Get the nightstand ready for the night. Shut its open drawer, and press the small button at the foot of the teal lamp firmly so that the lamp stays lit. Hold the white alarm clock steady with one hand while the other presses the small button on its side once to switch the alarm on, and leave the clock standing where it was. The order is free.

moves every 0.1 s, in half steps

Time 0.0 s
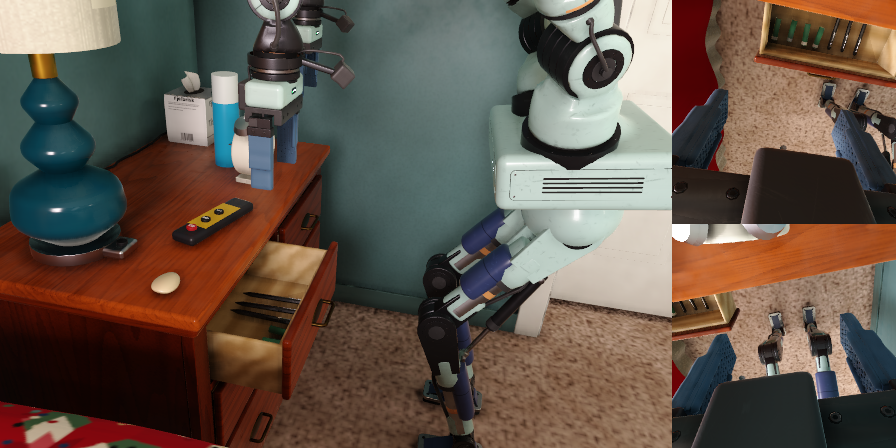C527 R486564530500600500522500598094e552475551 L483568422500600500522500598094e545469429

L500500500500500500460
L504508500500502500460
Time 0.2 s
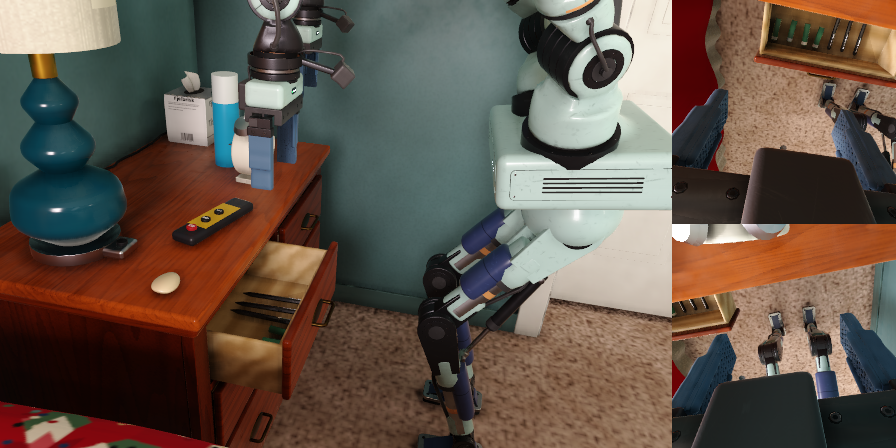C527 R486564530500600500522500598094e552475551 L483568422500600500522500598079e545469429

L510520501500504502460
L522544501500508504460
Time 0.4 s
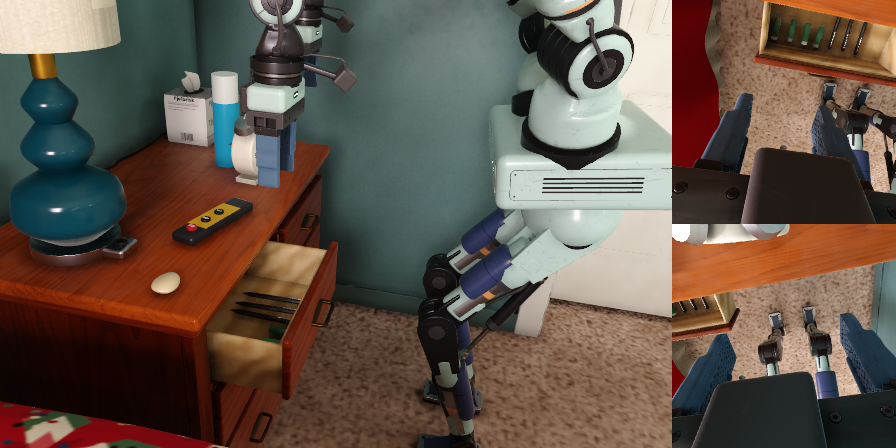C527 R486564530500600500522500598094e552475551 L484570422499600500523500597039e545469429

L536568500501512508460
L546588501501516510475
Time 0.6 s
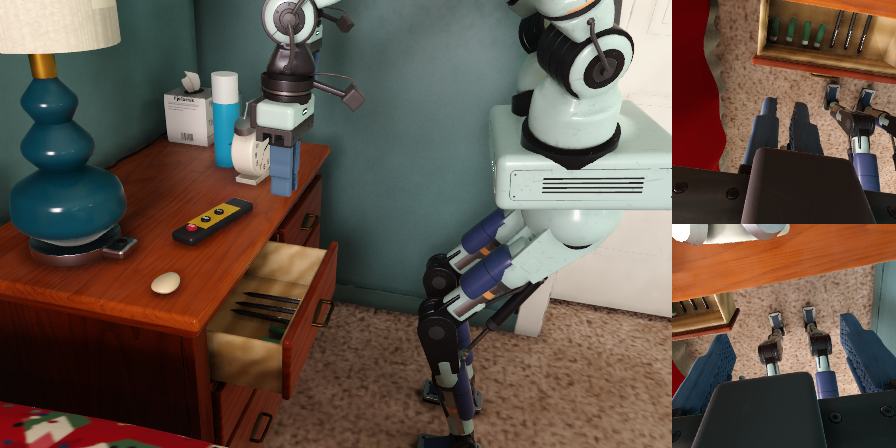C527 R486564530500600500522500598094e552475551 L487576422497600500527500596000e545469428

L552600503501518512500
L554604503501520512500
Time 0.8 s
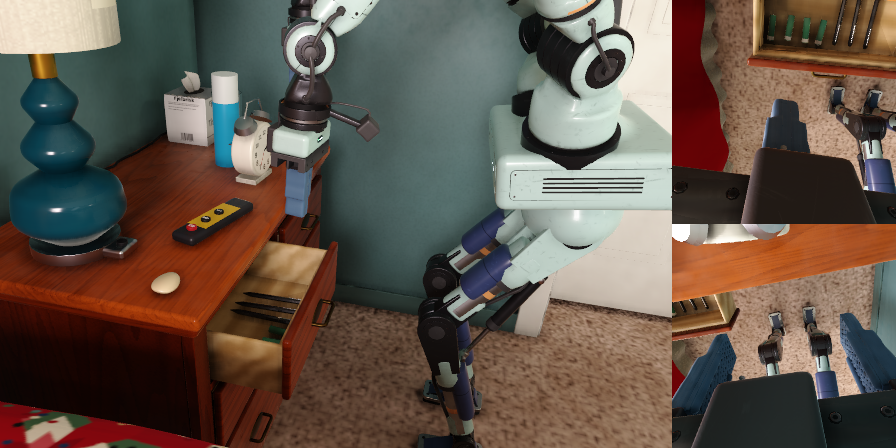C527 R486564530500600500522500598094e552475551 L491585422493600501533501594000e545470427

L556606504501520512500
L554604503501520512500
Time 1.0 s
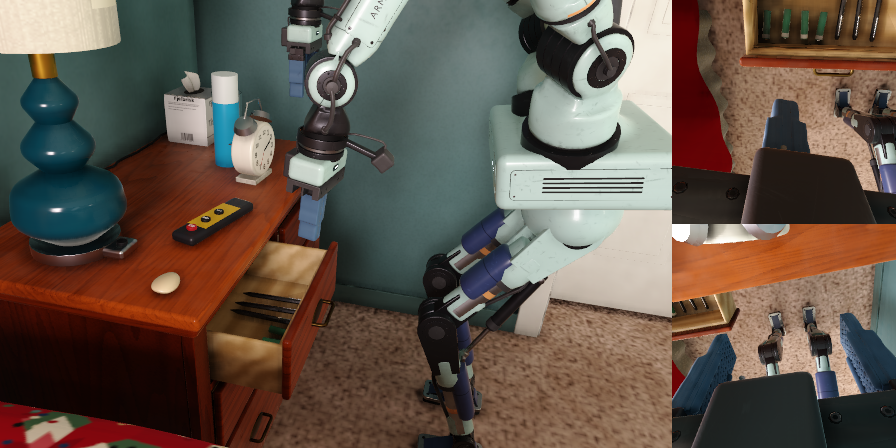C527 R486564530500600500522500598094e552475551 L496595422490599502538502592000e543472425

L554604503499520512500
L550604505501520512500
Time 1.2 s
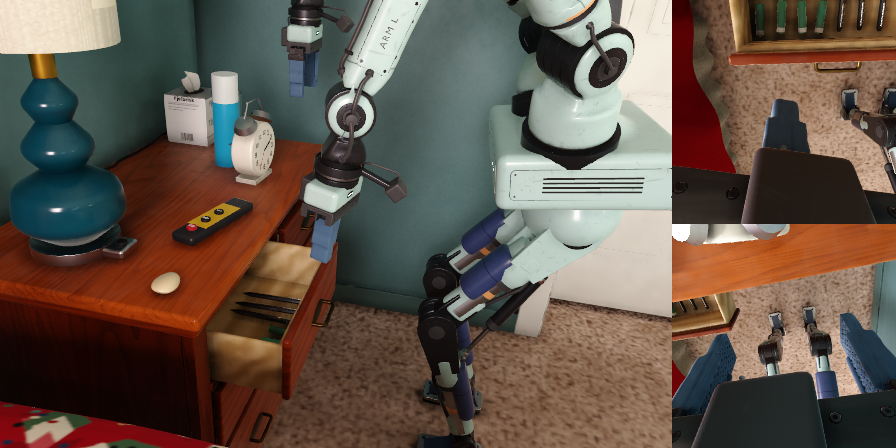C527 R486564530500600500522500598094e552475551 L501604423486599503544504590000e541476424

L546606503501520512500
L534610504501518512500
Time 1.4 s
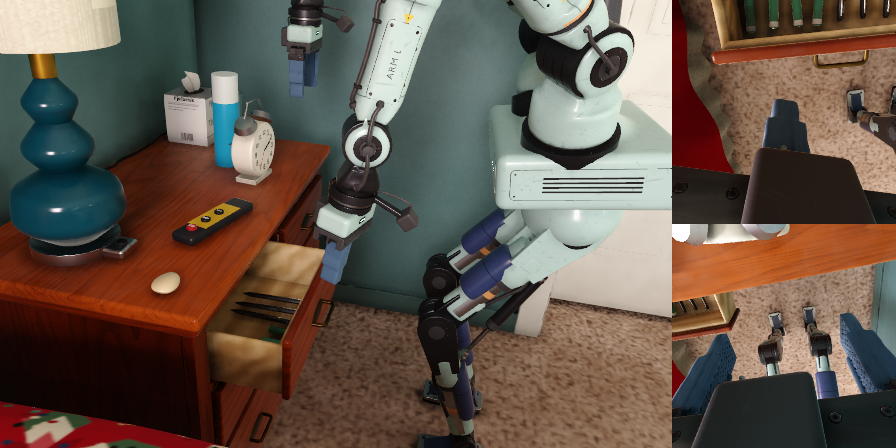C527 R486564530500600500522500598094e552475551 L505613423483598504549505587000e537482422

L520612503501518512500
L498606506501520512500
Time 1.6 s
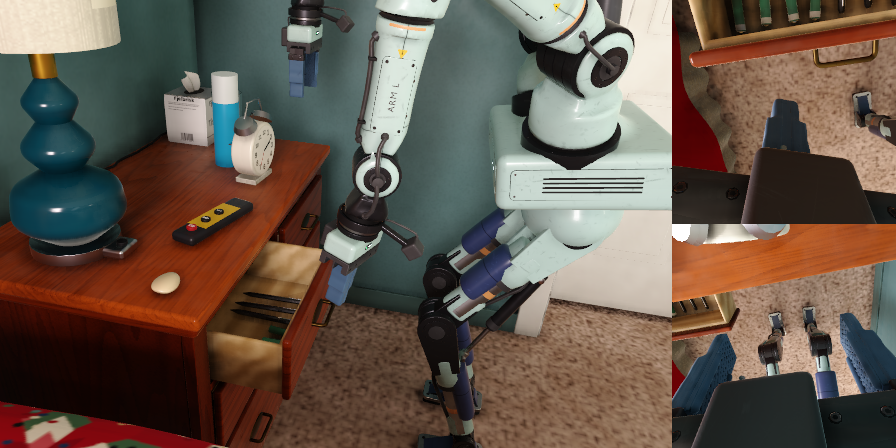C527 R486564530500600500522500598094e552475551 L506623424480598506554506584000e532490421

L480596507501520512500
L461572510501518516500
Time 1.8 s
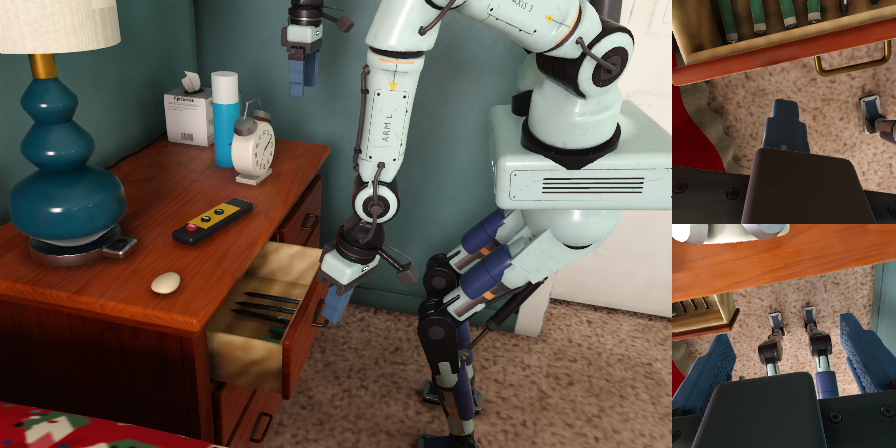C527 R486564530500600500522500598094e552475551 L504632424477597507559508581000e529499419

L445546512503512522500
L429522515506508530500
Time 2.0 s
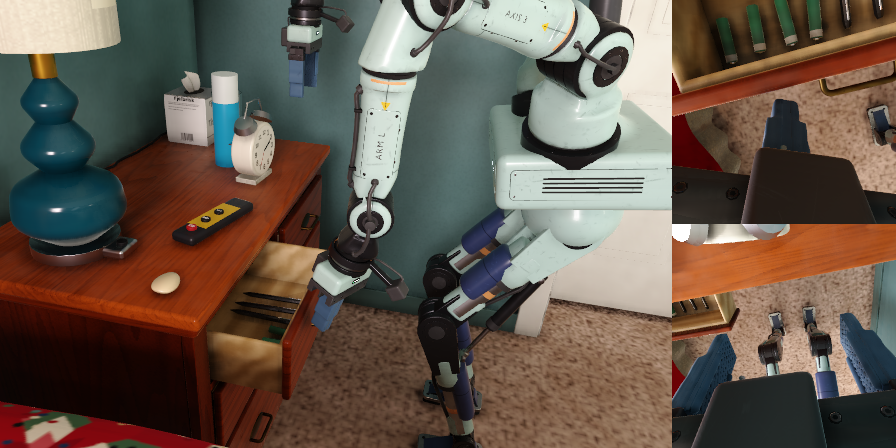C527 R486564530500600500522500598094e552475551 L499636425470595509561512578000e527505419

L419510517510504537500
L407508520513502541500
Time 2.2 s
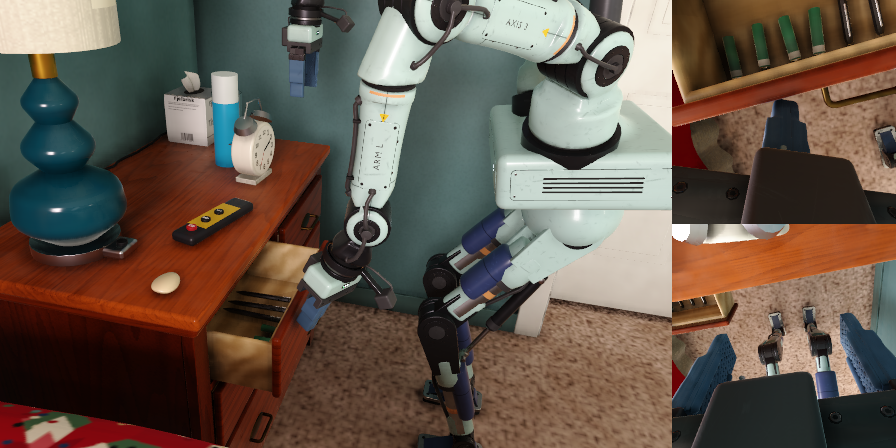C527 R487564530500600500522500598094e552475551 L492636427460591513561516578000e527508417

L400508524513500543500
L402508522513500541500
